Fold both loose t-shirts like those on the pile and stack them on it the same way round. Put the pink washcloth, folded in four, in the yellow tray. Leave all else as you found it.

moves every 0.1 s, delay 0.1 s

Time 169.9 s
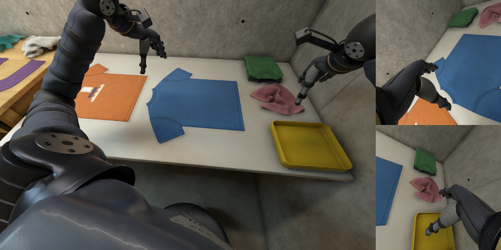C553 R588575341500600500552500585096t515488623i521606624m504606625r487607622l472604602e614559257 L469570374500600500448500415096t515512623i521394624m504394625r487393622l472396602e402575328 E531554

hold
B500500504
B500500516
B500500532
R498500501 L498500500 B500500547
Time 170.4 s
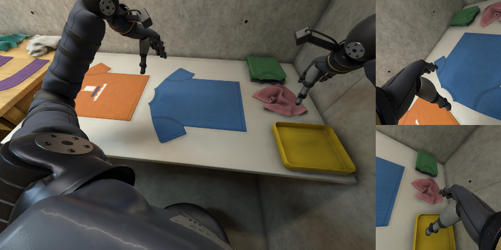C553 R588575341500600500552500585096t515488623i521606624m504606625r487607622l472604602e614559257 L469570374500600500448500415096t515512623i521394624m504394625r487393622l472396602e402575328 E531554

R497499501 L497500500 B500500558
B500500565
R499500500 L499500499 B500500570
B500500571
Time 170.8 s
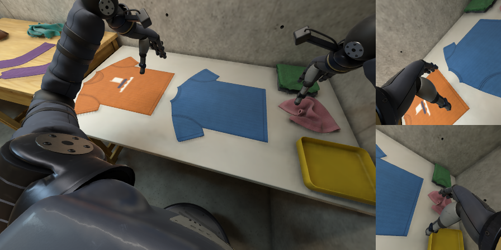C553 R587575342500600500552500585096t515488623i521606624m504606625r487607622l472604602e614559258 L468570374500600500448500415096t515512623i521394624m504394625r487393622l472396602e402575328 E531554

B500500568
B500500561
B500500551
L501499500 B500500539
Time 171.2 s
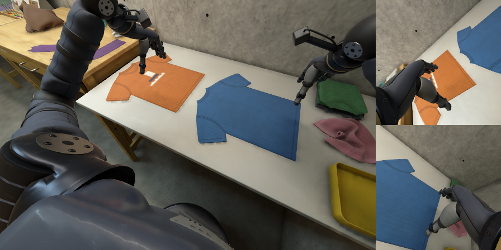C553 R587575342500600500552500585096t515488623i521606624m504606625r487607622l472604602e614559258 L468570374500600500448500415096t515512623i521394624m504394625r487393622l472396602e402575327 E531554

B500500524
R502500499 L502500500 B500500510
L503500500
R502500499
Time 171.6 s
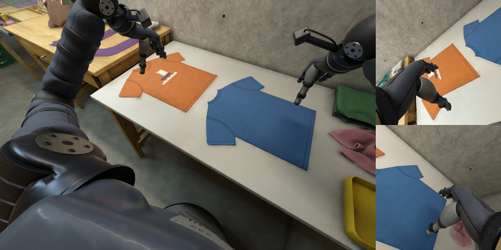C553 R588575342500600500552500585096t515488623i521606624m504606625r487607622l472604602e614559257 L469570374500600500448500415096t515512623i521394624m504394625r487393622l472396602e402575328 E531554

hold
hold
hold
E490498
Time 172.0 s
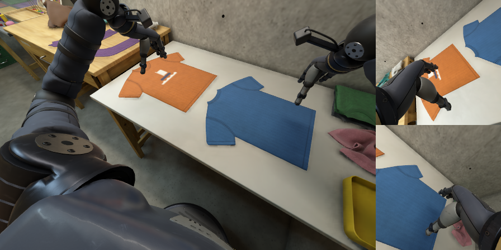C553 R588575342500600500552500585096t515488623i521606624m504606625r487607622l472604602e615559257 L469570374500600500448500415096t515512623i521394624m504394625r487393622l472396602e402575328 E531554

E464494
E432489
E407485
E399484
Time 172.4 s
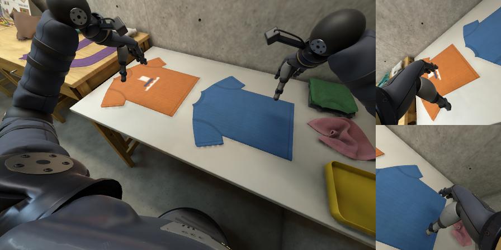C551 R561576358500600500532500595096t515488623i521606624m504606625r487607622l472604602e606560283 L438571364500600500468500405096t515512623i521394624m504394625r487393622l472396602e383576304 E518552

E413486
E443491
hold
hold
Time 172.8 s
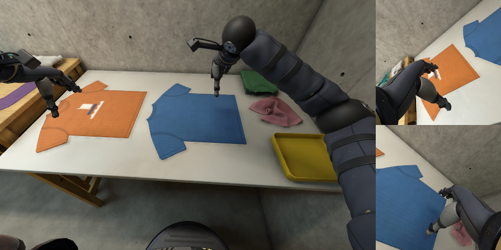C548 R521576371500600500502500600096t515488623i521606624m504606625r487607622l472604602e587560312 L402572339500600500498500400096t515512623i521394624m504394625r487393622l472396602e368577266 E501549

hold
hold
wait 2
B501500500
B510500498
